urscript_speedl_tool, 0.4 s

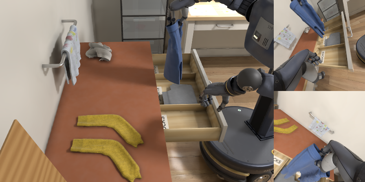R 165 502 1070, -14 99 0, -99 -14 -1, 0, tips 15 31 124, 21 46 124, 5 46 125, -13 47 121, -28 48 110. L 301 680 746, 0 100 0, 59 0 -81, 31, tips 15 -24 124, 21 -69 125, 4 -70 125, -13 -70 122, -28 -72 109. Base. Camera 1550, 0 63 77, 100 0 0

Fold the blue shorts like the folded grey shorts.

speedl(in_tool([0.000, 0.000, 0.000, 0.00, 0.00, 0.00]), a=5) # right
rq_move(255) # right
set_thumb([0.000, 0.000, 0.000]) # right
set_index([0.000, 0.000, 0.000]) # right
set_middle([0.000, 0.000, 0.000]) # right
set_ring([0.000, 0.000, 0.000]) # right
set_little([0.000, 0.000, 0.000]) # right
speedl(in_tool([0.000, 0.000, 0.000, 0.00, 0.00, 0.00]), a=5) # left
rq_move(172) # left
set_thumb([0.000, 0.000, 0.000]) # left
set_index([0.000, 0.000, 0.000]) # left
set_middle([0.000, 0.000, 0.000]) # left
set_ring([0.000, 0.000, 0.000]) # left
set_little([0.000, 0.000, 0.000]) # left
set_base([0.000, 0.000, 0.000])
